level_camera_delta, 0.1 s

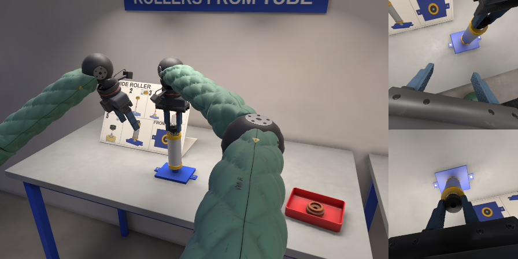R -78 436 956, -1 100 0, -93 0 37, 32. L -222 389 900, 29 93 25, 65 0 -76, 78. Base. Camera 633, 0 42 91, 100 1 0

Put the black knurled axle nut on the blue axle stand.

R501500500500556500494 L500500500 B500500500
